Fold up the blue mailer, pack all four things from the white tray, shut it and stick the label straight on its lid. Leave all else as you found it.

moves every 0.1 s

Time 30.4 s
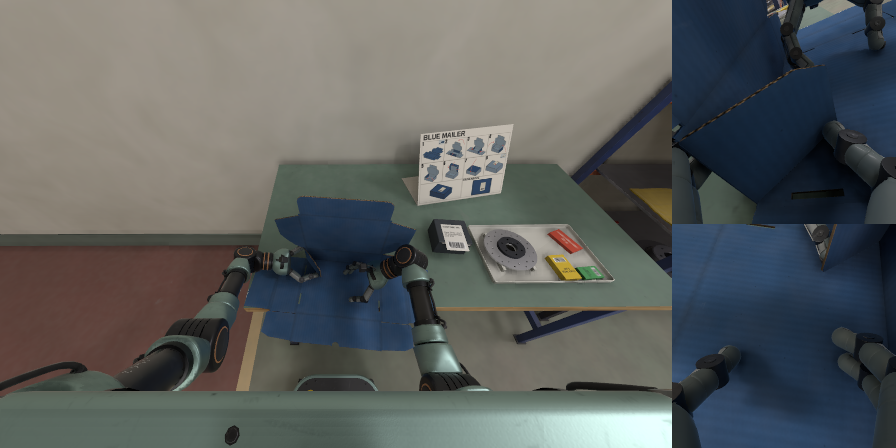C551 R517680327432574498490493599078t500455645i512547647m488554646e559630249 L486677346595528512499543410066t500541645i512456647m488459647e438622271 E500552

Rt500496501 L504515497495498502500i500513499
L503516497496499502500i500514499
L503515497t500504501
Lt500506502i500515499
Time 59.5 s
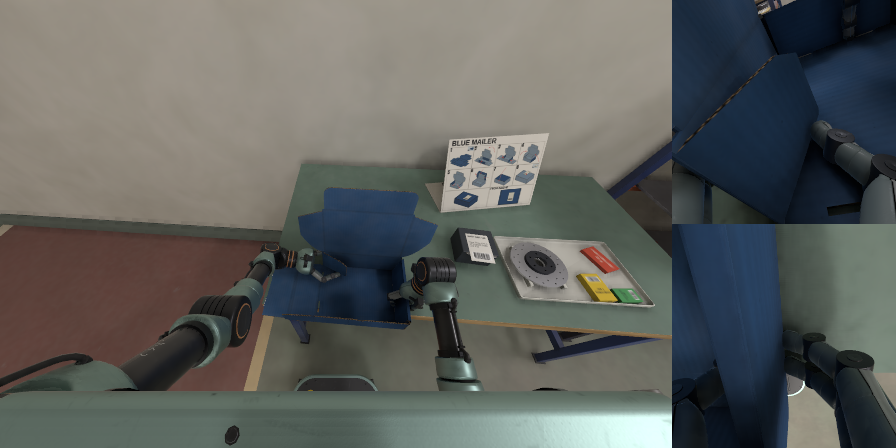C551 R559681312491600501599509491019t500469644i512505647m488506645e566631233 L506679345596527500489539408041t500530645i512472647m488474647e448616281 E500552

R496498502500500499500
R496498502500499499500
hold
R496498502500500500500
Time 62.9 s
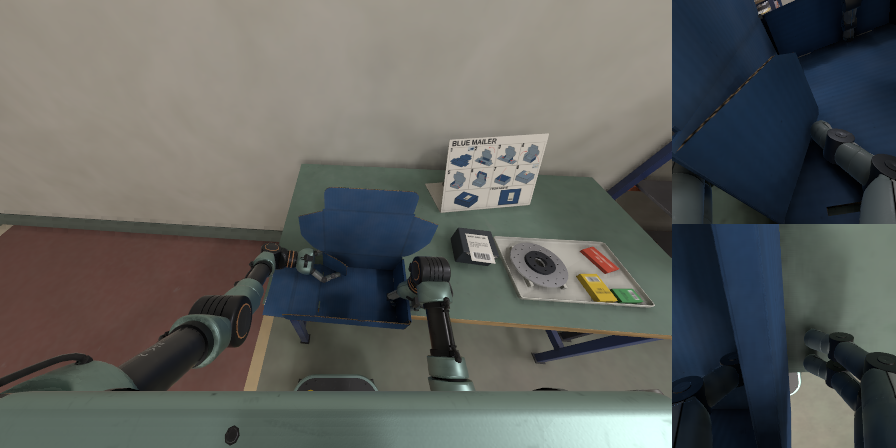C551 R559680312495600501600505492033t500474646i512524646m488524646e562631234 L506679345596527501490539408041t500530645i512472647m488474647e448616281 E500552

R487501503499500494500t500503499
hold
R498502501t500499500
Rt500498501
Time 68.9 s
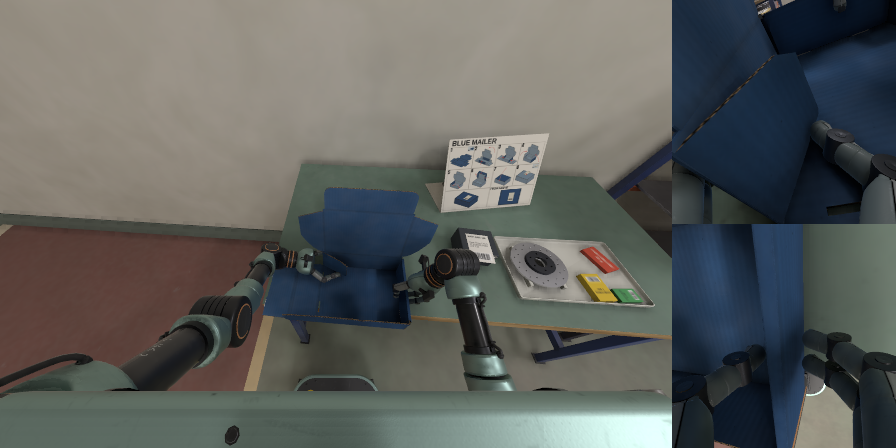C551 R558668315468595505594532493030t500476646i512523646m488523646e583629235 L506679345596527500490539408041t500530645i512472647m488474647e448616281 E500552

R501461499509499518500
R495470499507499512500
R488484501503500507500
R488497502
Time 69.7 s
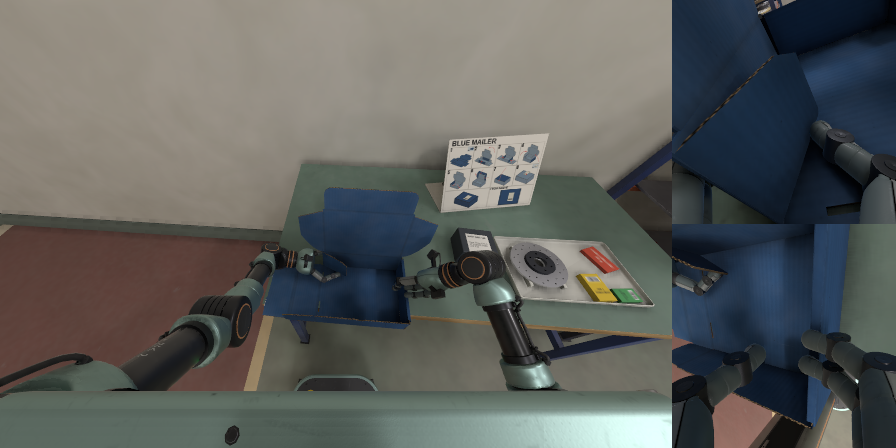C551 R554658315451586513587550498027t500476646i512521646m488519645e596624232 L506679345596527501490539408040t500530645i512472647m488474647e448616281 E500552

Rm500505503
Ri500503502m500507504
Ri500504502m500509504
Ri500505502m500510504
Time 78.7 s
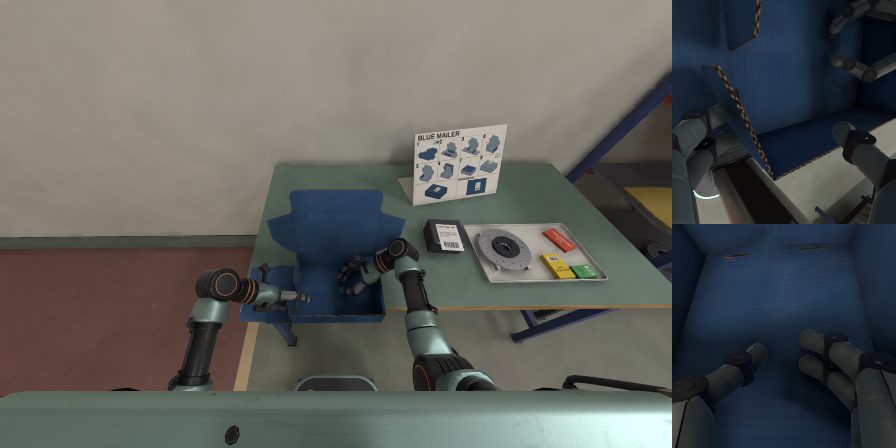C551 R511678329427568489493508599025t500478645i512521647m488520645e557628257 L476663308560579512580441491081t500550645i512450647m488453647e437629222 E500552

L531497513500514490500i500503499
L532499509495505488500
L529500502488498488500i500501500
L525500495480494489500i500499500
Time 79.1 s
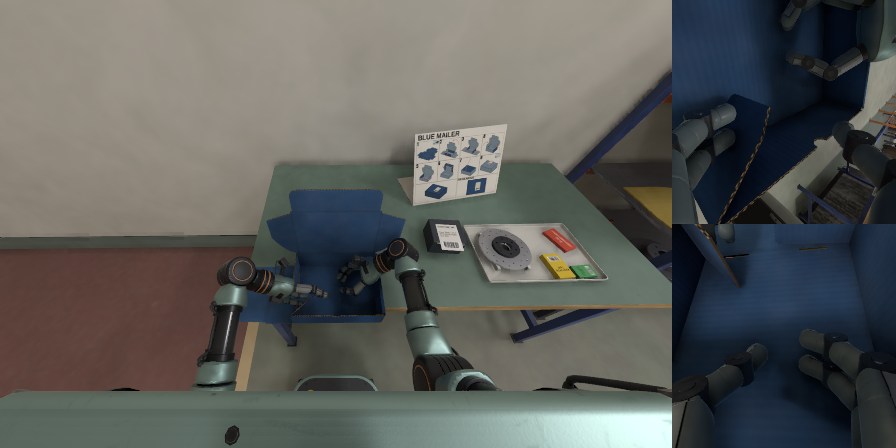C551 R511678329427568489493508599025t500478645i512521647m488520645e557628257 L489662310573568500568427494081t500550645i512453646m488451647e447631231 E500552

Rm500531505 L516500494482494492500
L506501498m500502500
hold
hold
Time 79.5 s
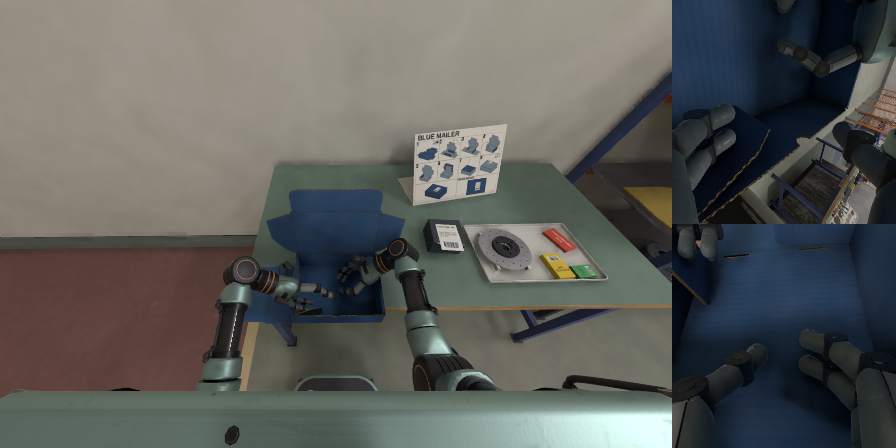C551 R510678329427568489493508599025t500478645i512521647m488520645e557628257 L492662308576565495565424505081t500550645i512452646m488451647e449631232 E500552

L491501507510504504500m500502500
L480501510520507509500
L472501506518505512500
L467502498510500512500
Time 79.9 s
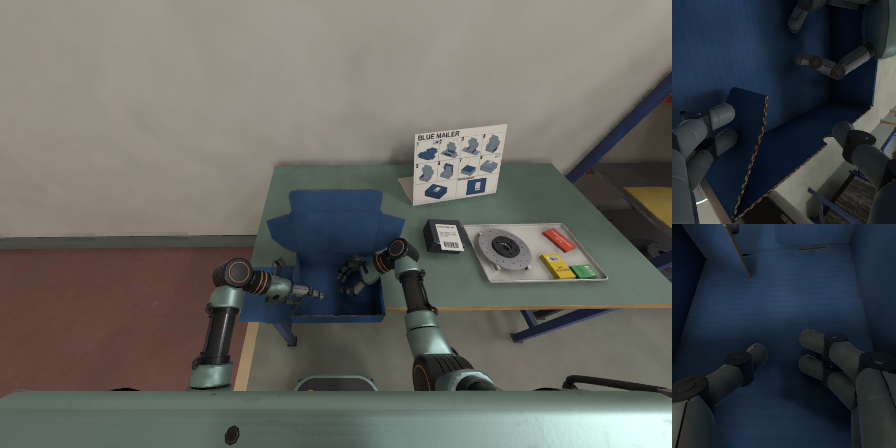C551 R510678329427568489492508599025t500478645i512521647m488520645e557628257 L483662310567574506574434485080t500550645i512452646m488453647e445631230 E500552

L461502490503494511500
Rm500530505 L459504484498489509500m500499500
L463507481498483501500
L470509480500478492500
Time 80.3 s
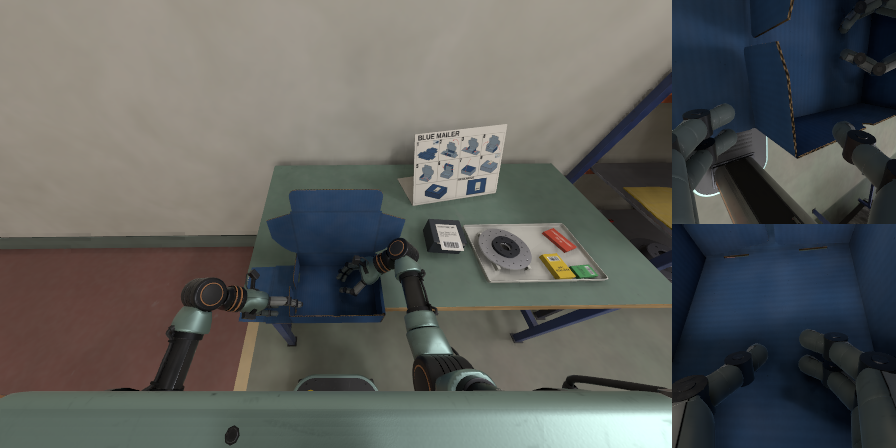C551 R510678329427568489492508599025t500478645i512521647m488520645e557628257 L466665302559578518580440500080t500550645i512452646m488452647e426626217 E500552

L476510479502476487500
L480511481504476485500
L481515482505477484500
L481518484505478483500
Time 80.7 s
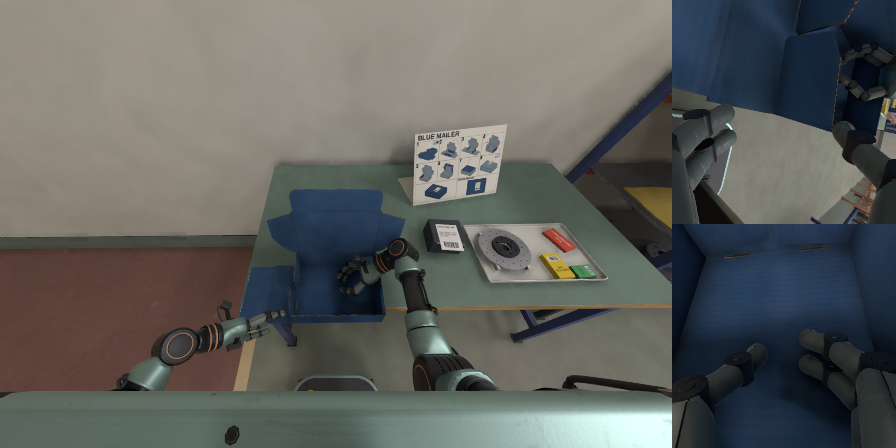C551 R511678329427568489493508599025t500478645i512521647m488520645e557628257 L459669295565565540563425519081t500549645i512452646m488452647e404607198 E500552

L481522488505480484500
L483524492505483486500
L485525494505484486500
Rm500529505 L486526495505485485500
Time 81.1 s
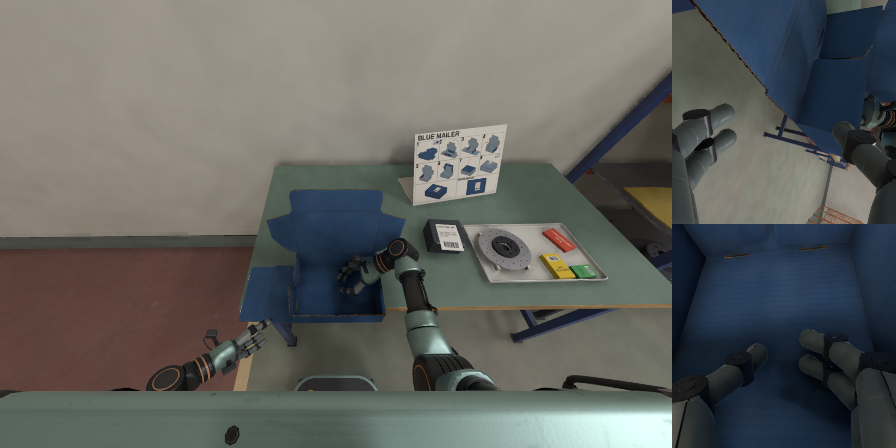C551 R511678329427568489493508599025t500478645i512521647m488520645e557628257 L451679289563544564535410527081t500549645i512452646m488452647e408604191 E500552

L485528496506485485500
L485528499507485484500
L485530501506485483500
L486530504505486483500
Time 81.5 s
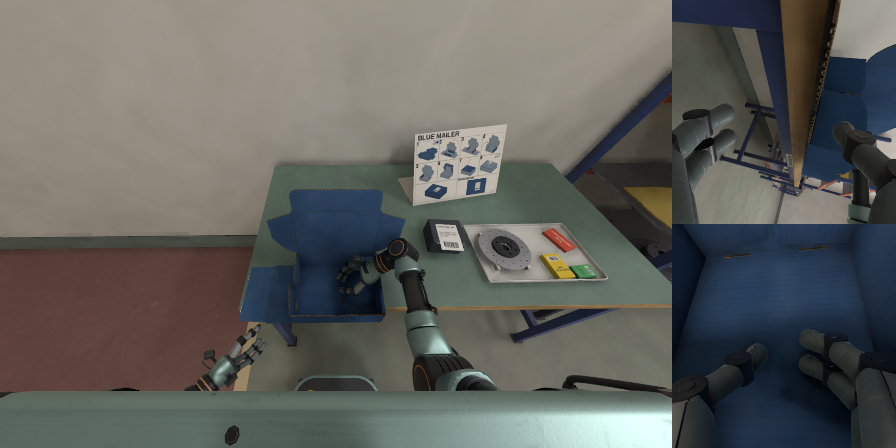C551 R511678329427568489493508599025t500478645i512521647m488520645e557628257 L444691289556522580507403522081t500549645i512452646m488452647e419613194 E500552

L488528505503488484500
Rm500528506 L490525506502490486500
L491522506501492488500
L492520506501493489500
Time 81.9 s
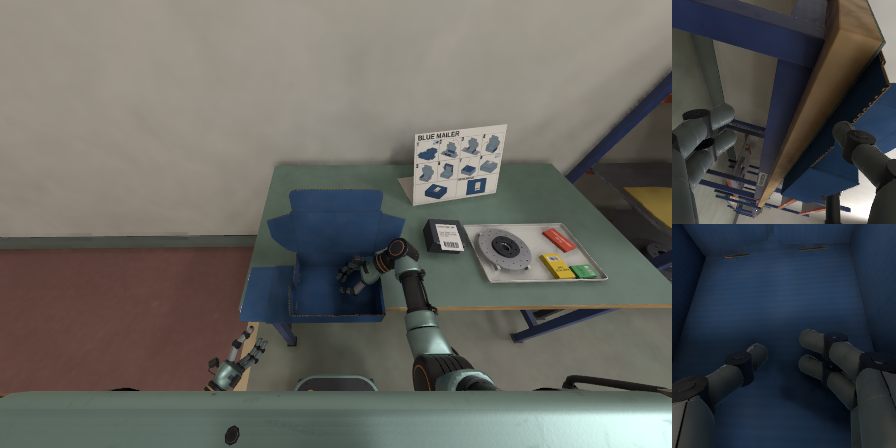C551 R511678329427568489493508599025t500478645i512521647m488520645e557628257 L440700290548509587486403518081t500549645i512452646m488452647e426623208 E500552

L495512513501495493500
L498502521500498497500
L500497521498501495500
L501495516496502490500
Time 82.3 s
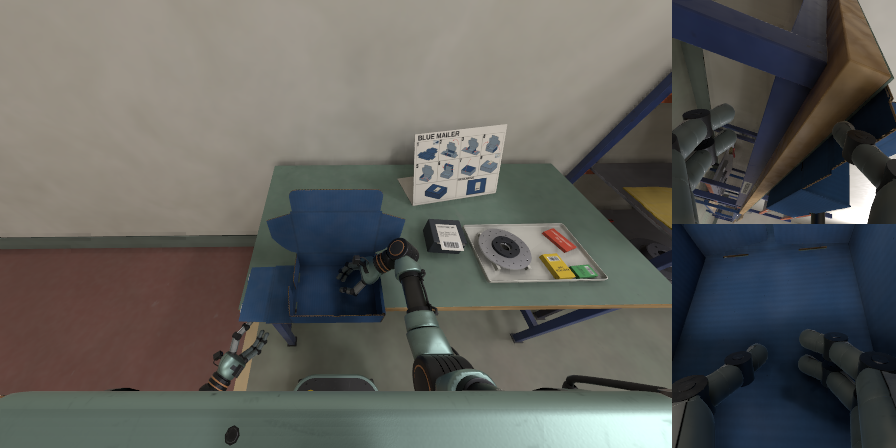C551 R511678329427568489493508599025t500478645i512521647m488519646e557628257 L438702297545504589476404516081t500549645i512452646m488452647e427626218 E500552

Rm500529505 L502494508494503484500
L503492502494504480500
L504492499494504478500
Rm500530505 L504491499494504478500
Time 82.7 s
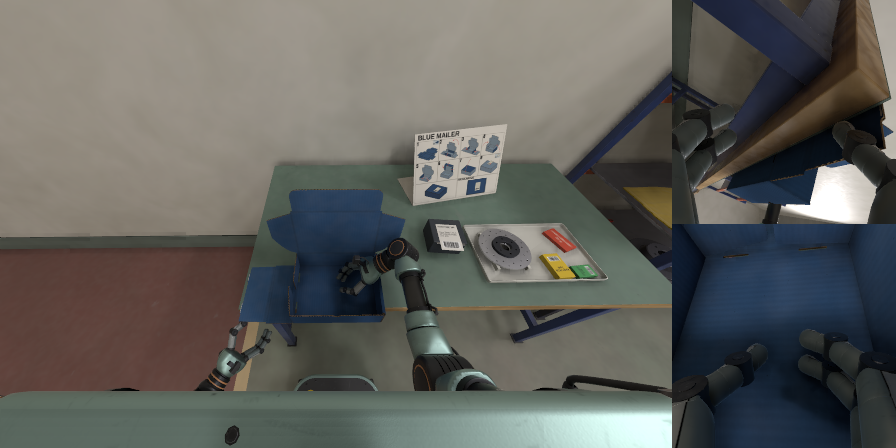C551 R511678329427568489493508599025t500478645i512521647m488519646e557628257 L439698298550498587452416525081t500549645i512452646m488452647e427627220 E500552

L504486501496505484500
L504480503499505492500
L504474506503505502500
L505469509506505511500
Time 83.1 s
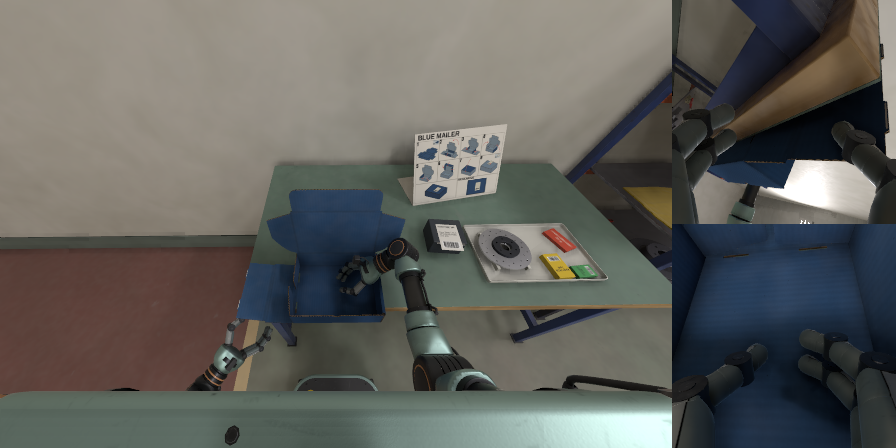C551 R511678329427568489493508599025t500478645i512521647m488519646e557628257 L442688299556493582446422530080t500549645i512452646m488452647e425625215 E500552

L507467512506505517500
L509469513504506518500
L512470514503506519500
Rm500530505 L515469515503507520500
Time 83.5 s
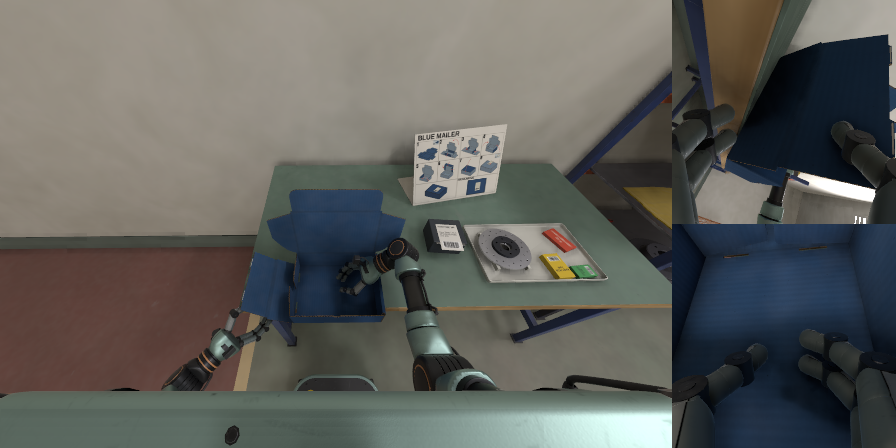C551 R511678329427568489493508599025t500478645i512521647m488520646e557628257 L446675303564505577472408529080t500548645i512452646m488452647e418618203 E500552

L518472515503508521500
L520476515503509521500
L522479514503510521500t500501500
L522482513503511520500
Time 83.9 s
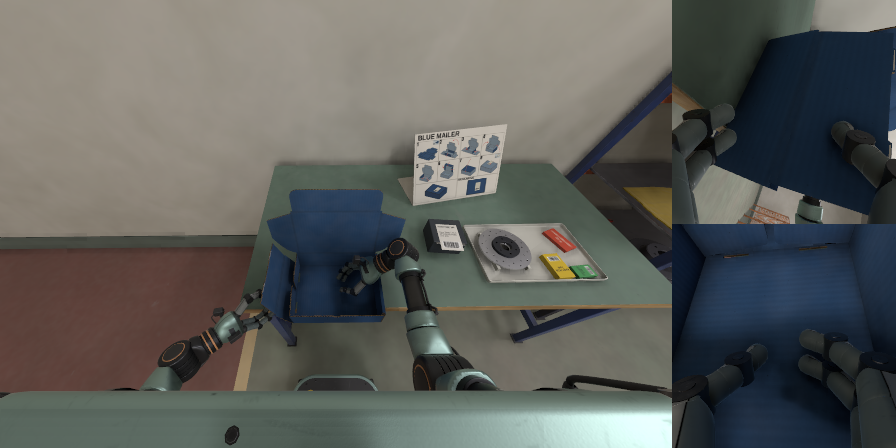C551 R511678329427568489493508599025t500478645i512521647m488520646e557628257 L455665309570523568506404526080t500549645i512452646m488452647e411613200 E500552

Rm500531505 L522486512503512520500
L523489512503512521500
L523493511503512521500t500501500
L522495511502513520500
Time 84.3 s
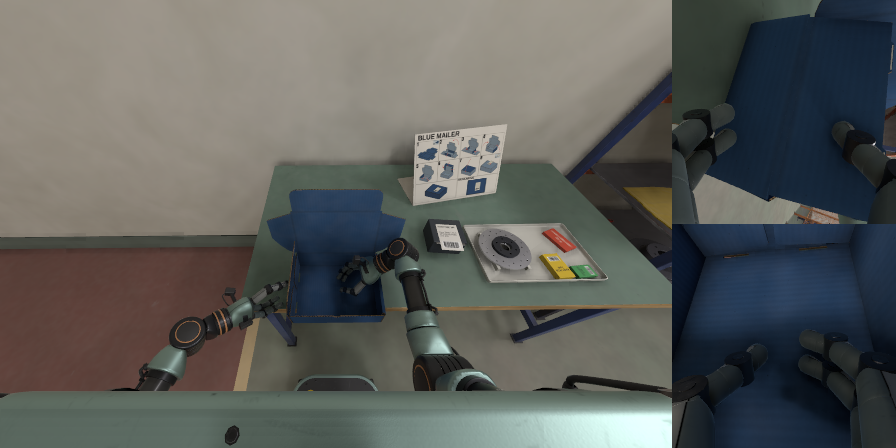C551 R511678329427568489493508599025t500478645i512521647m488520646e557628257 L465661312571541557538409518080t500549645i512452646m488452647e413616203 E500552

L519498511500514520500t500501500
L516502511497514520500
L513506511496515519500
L512508511495516519500
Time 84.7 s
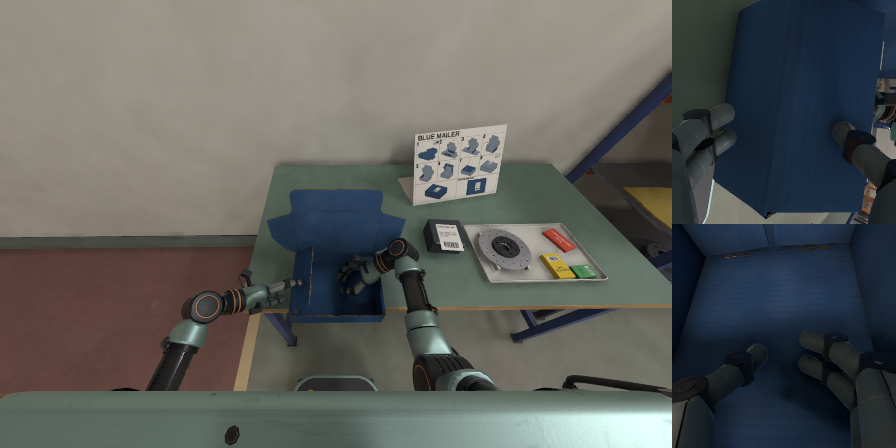C551 R511678329427568489493508599025t500478645i512521647m488520646e557628257 L471662316567562541565424509081t500550645i512452646m488452647e423623212 E500552

L510510510494516518500
L509511509493516517500
L508511508492518516500
L507510507491518515500
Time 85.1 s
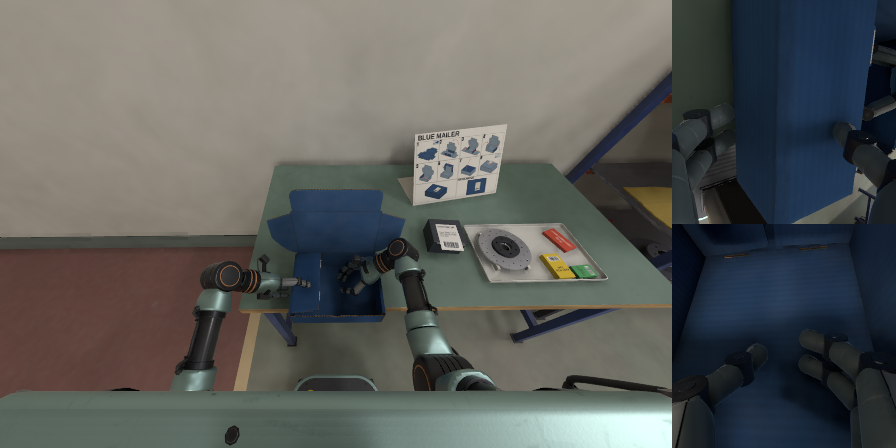C551 R511678329427568489493508599025t500478645i512521647m488520646e557628257 L474666318557580519582442498081t500550645i512452646m488452647e437630228 E500552

Rm500531505 L505507504493512510500
hold
R500513498
Rm500532505 Lt500499500
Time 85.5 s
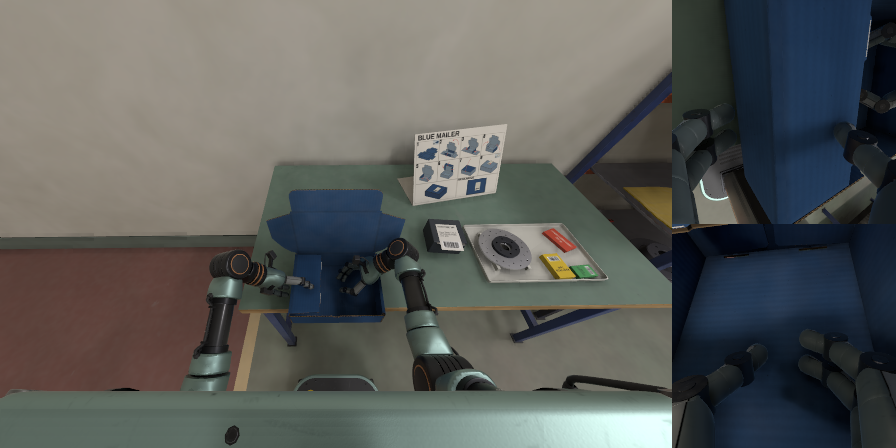C551 R511678329427568489493508599025t500478645i512521647m488520646e557628257 L474667319553584511584447494082t500550645i512452646m488452647e443631234 E500552

R501512498t500497500i500503500m500535504 L500503501499500501500i500504500m500503500
R503499498497501499500m500536504 L501507500494500510500t500499500i500506500m500505500
R506484499497502500500m500536503 L501511498489499521500m500505500
R513473501494508501500 L502509498490499519500i500504500m500505500
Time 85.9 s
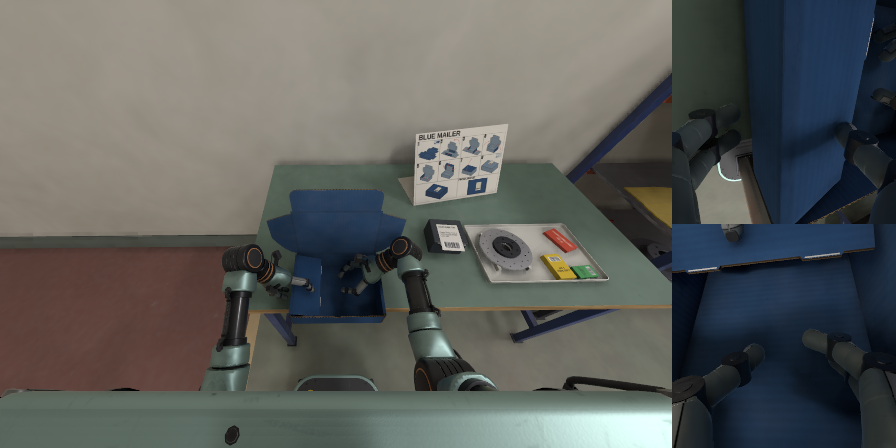C551 R513674327427568489495511599045t500475645i512523647m488550650e558628254 L475670317538593502593462500077t500551645i512457646m488456647e453630236 E500552

R523467500490516501500m500490499 L502504498t500493500i500504500
R528469497488522499500m500475498 L500502497499500503500
R526471496487525497500m500473498 L498503497t500491500i500504500m500503500
R525475497486526495500m500483497 Lt500492500i500504500m500504500
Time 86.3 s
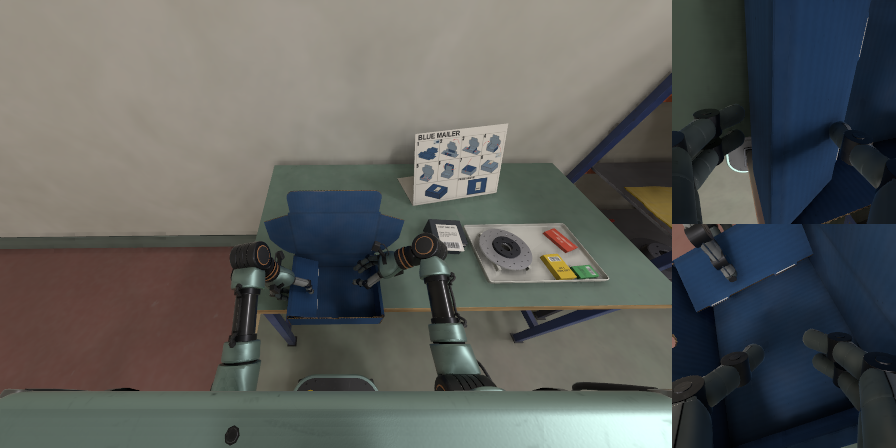C551 R524661327428569502529528592034t500475645i512524647m488529648e566630248 L474671316534594500594466501068t500545645i512461646m488459647e458630238 E500552

R524479499486526493500 Lt500493500i500504500m500504500
R523484499486525493500m500497499 Lt500497500i500497500m500499500
R522489498486526493500
R524491497485526495500 L499501499t500498501
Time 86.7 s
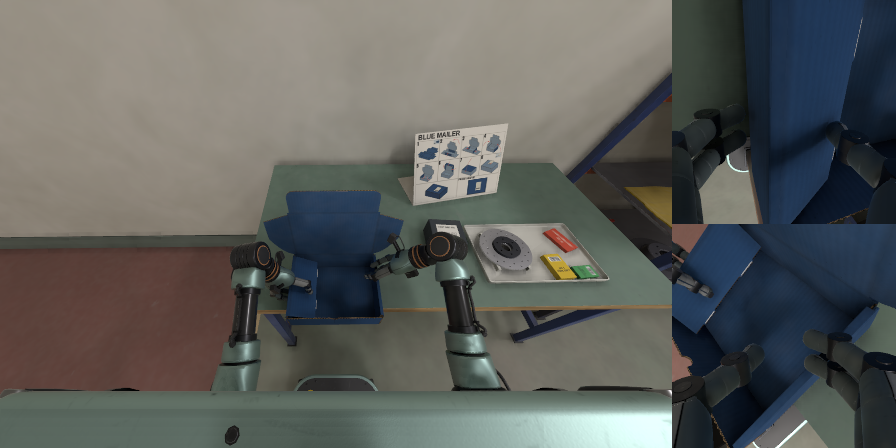C551 R533655327437577511560538571032t500475645i512524647m488525646e572630244 L474671316533594500594467501066t500543645i512461646m488460647e458630238 E500552

R528491494484525497500
R532491493483525498500 Lt500497501
R533490493483525498500
R533492490483523497500
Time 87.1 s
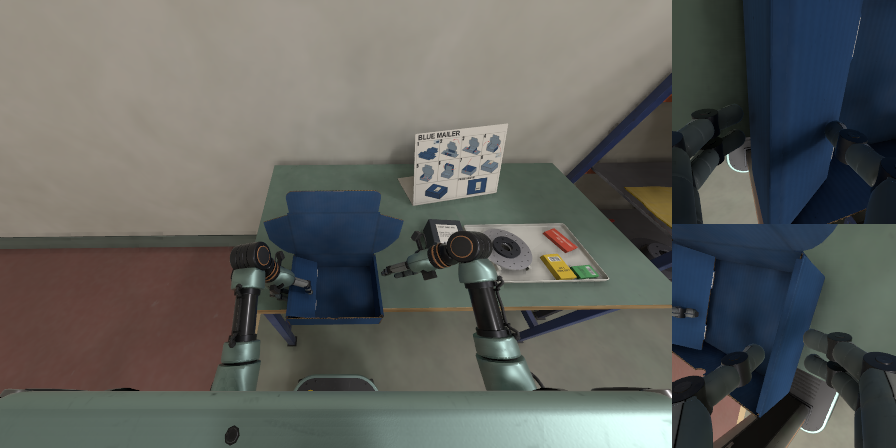C551 R548651325447583514583548528032t500475645i512524647m488524646e586628242 L474671316533594500594467501067t500543646i512459646m488459646e458630238 E500552

R535494486484521496500 Lt500497500
R536498482485518495500
R535501480487515493500
R526501484490510494500
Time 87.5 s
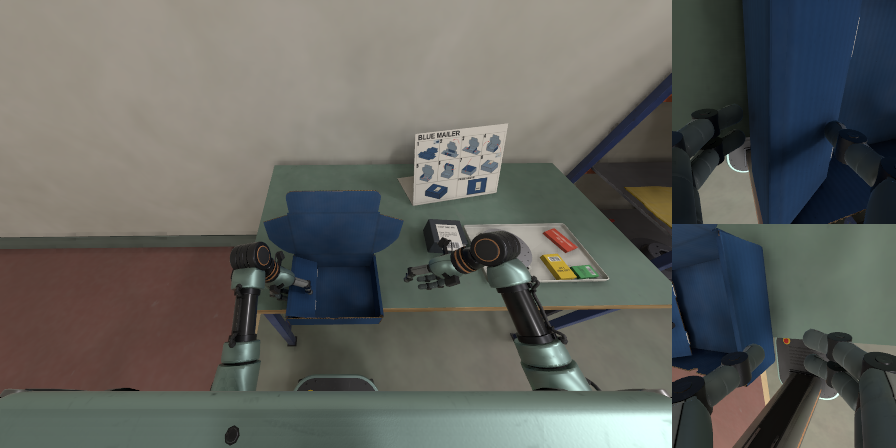C551 R564651318457590508590543496032t500475645i512524647m488524646e604621239 L474671316533594500594467501066t500542646i512459646m488459646e458630238 E500552

R511500492
R501500498
hold
Lt500497499
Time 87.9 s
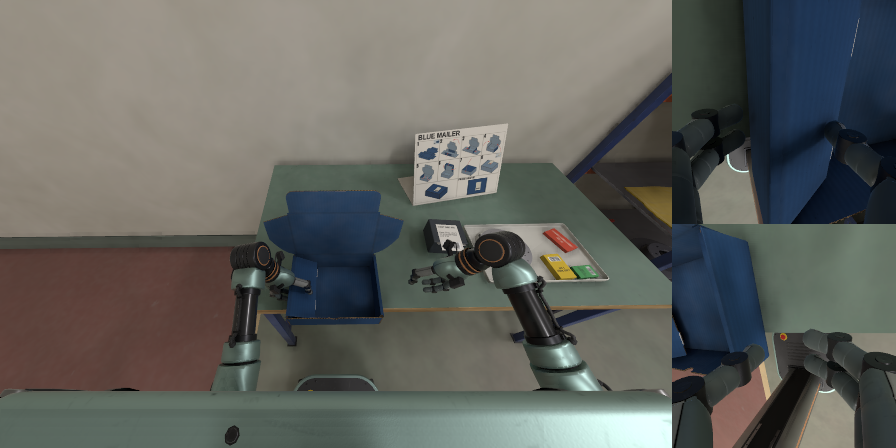C551 R565651317458591506590542493032t500475645i512524647m488524646e607619238 L474671316533594500594467501066t500542646i512459646m488459646e458630238 E500552

hold
hold
R499498498 Lt500498500
R498498497
hold
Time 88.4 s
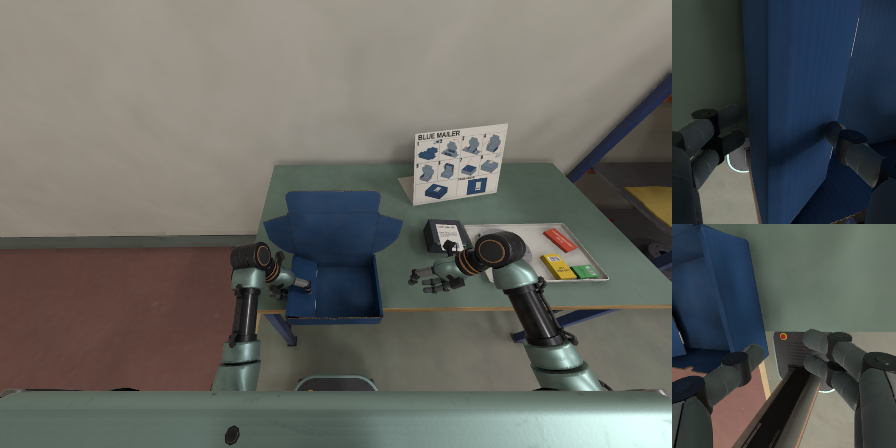C551 R565651316458591507590542494032t500475645i512524647m488524646e607619238 L474671316533594500594467501066t500542645i512459646m488459646e458630238 E500552

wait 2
L498500499 B500500499
L493500498500499500500 B500497496
L486500497500498500500 B500494492
L481500495500497501500 B500491487
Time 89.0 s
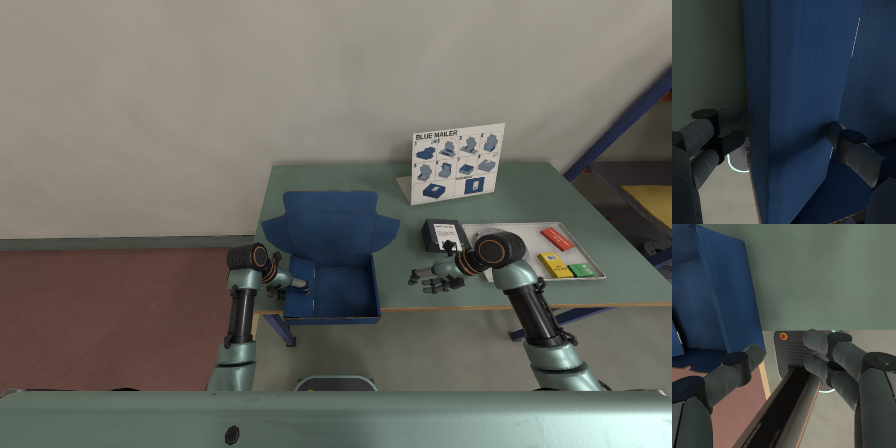C551 R565651316458591506591542494032t500475645i512524647m488524646e608619238 L471671316534594501594466503066t500542645i512459646m488459646e455630237 E500552

L478500494500497501500 B500489483
L475500494500497500500 B500487481
L474500493500496500500 B500487481
L474501493500496500500t500499501 B500488482
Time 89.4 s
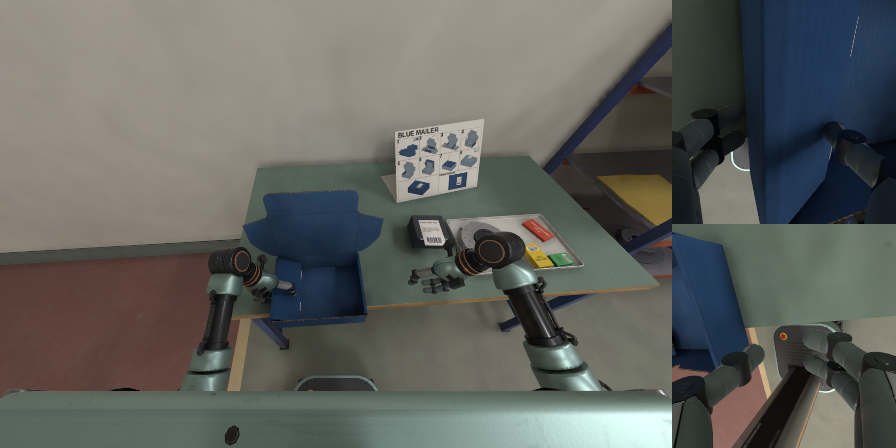C551 R565651316458591506590542494032t500475645i512524647m488524646e607619238 L461671313533594502594467507065t500541645i512459646m488459646e441631234 E500552

L478501494500497500500 B500490484
L483500495500498500500t500500501 B500492488
L489500496 B500495493
L496500498500499500500
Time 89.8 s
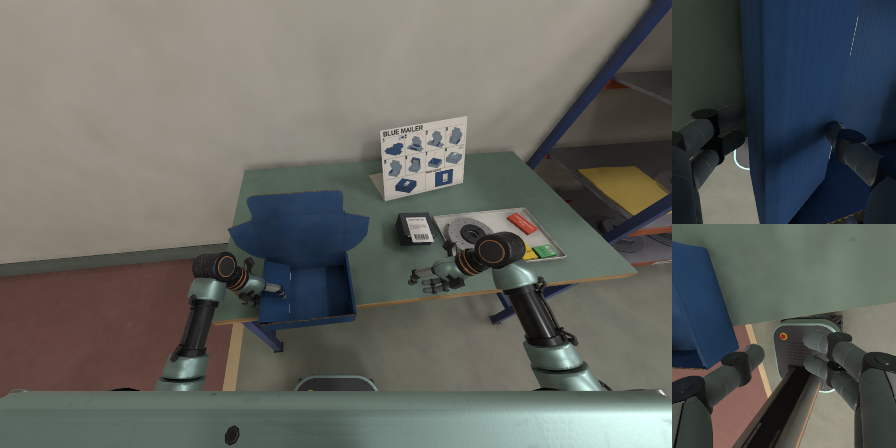C551 R565651316458591507590542494032t500475645i512524647m488524646e607619238 L454671312533594503594467511066t500542646i512459646m488459646e431629231 E500552

hold
hold
Lt500499499
hold
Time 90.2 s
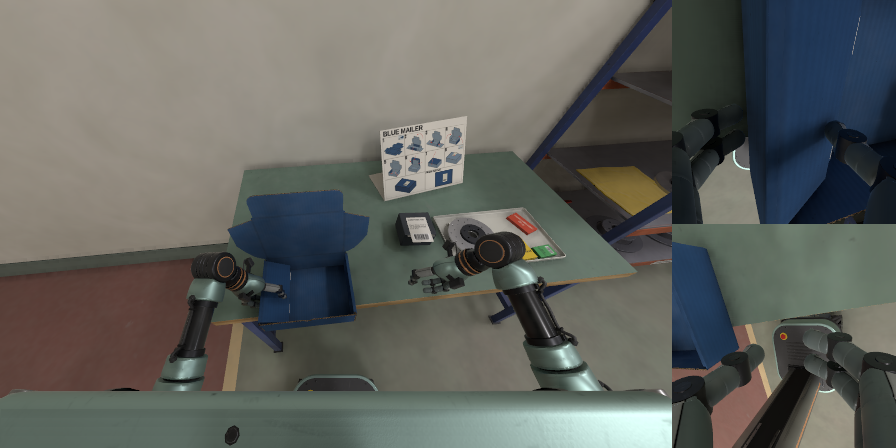C551 R565651316458591506590542494032t500475645i512524647m488524646e608619238 L454671311533594503594467511067t500543646i512459646m488459646e431629231 E500552

hold
L500499499
L500501499500500504500t500499500i500505500m500505500
L501505498499500512500t500500501
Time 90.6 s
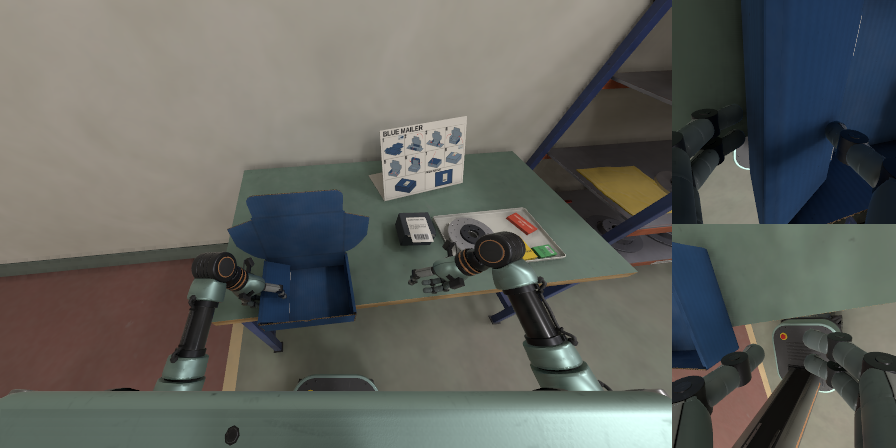C551 R565651316458591506590542494032t500475645i512524647m488524646e607619238 L454671311532595503594468511067t500543645i512459646m488459646e432629231 E500552

L502506497499500515500t500500501i500505500m500505500
L502506497499500513500i500505500m500505500
L500506498499500510500t500500499i500505500m500505500
L498506499499500508500t500500499i500505500m500505500
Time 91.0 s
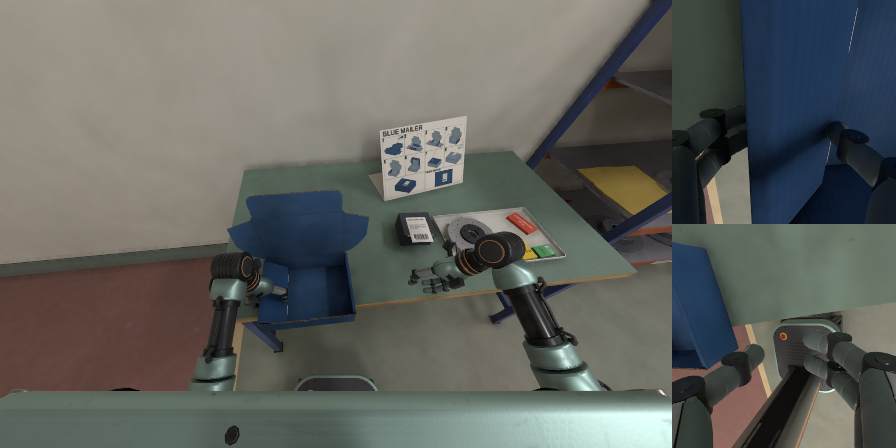C551 R565651316458591507590542494032t500475645i512524647m488524646e607619238 L454674311513599502598486512061t500544646i512466646m488466647e447631232 E500552

L497506499499500507500i500505500m500505500
L498507499499500507500i500505500m500505500
L499506499500500507500i500505500m500505500
L499505499500500505500t500499501i500505500m500505500
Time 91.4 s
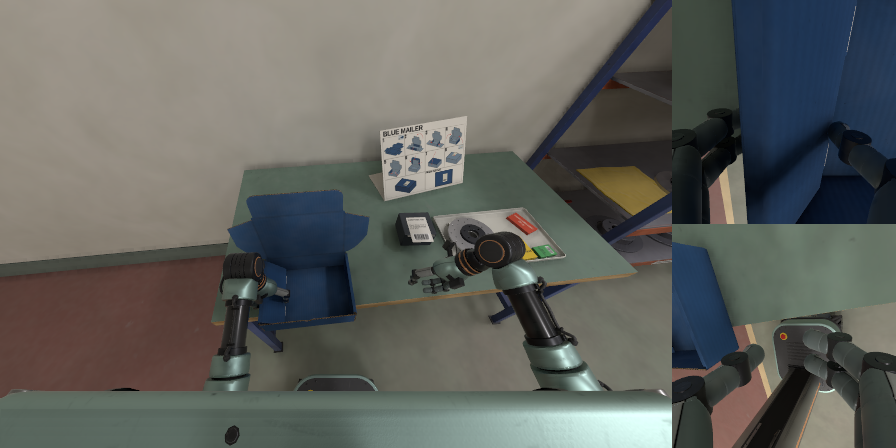C551 R565651316458591506590542494032t500475645i512524647m488524646e607619238 L454677311504600500599496512057t500545645i512471646m488471647e454630232 E500552

L499506499500500503500i500505500m500499500
L499507499t500491500i500504499m500505499
L498505499t500481498i500510498m500511497
L497502499t500473495i500516495m500518495
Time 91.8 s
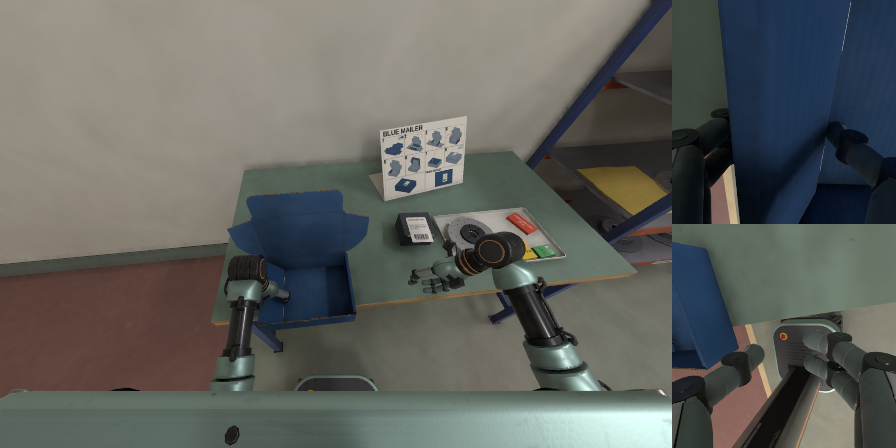C551 R565651316458591506590542494032t500475645i512524647m488524646e607619238 L453679311501600500599499512050t500541645i512474646m488474646e456630232 E500552

L497501499t500478495
L497500499t500481495i500519495m500519495
Lt500485497i500517496m500517496
L498499499t500485496
